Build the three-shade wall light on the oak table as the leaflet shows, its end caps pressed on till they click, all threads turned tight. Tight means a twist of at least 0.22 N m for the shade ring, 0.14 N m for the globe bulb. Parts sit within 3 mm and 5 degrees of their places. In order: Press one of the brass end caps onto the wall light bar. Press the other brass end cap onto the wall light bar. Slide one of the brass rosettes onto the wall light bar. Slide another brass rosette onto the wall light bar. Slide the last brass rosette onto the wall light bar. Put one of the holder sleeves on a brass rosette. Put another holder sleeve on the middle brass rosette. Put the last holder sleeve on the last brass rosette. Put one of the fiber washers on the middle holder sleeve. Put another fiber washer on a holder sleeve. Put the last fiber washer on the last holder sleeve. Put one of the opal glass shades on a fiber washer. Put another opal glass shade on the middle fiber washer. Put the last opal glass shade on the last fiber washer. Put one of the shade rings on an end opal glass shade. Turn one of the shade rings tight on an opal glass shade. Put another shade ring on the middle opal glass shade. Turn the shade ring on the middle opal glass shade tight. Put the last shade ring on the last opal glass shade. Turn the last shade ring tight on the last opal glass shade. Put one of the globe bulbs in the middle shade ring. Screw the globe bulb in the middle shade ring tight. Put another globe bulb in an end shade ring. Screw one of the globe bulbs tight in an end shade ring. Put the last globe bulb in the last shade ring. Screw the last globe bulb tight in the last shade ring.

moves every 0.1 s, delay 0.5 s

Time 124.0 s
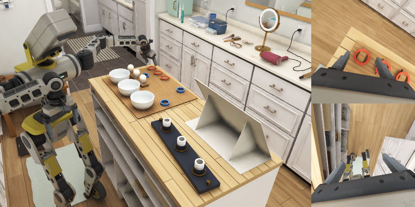C533 R406670461500600500439500420110e345629425 L490707699527591530575500433076e407651659

hold
hold
L500500499500500500470
hold
L499500500
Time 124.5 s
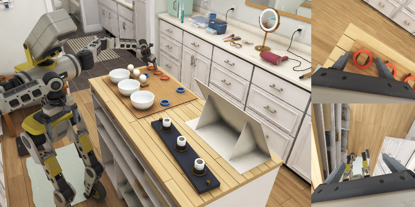C533 R406670461500600500439500420110e345629425 L491715699527591530575500434076e408653659

hold
hold
hold
L501489497500501500500e497501500
L502479491500502500500
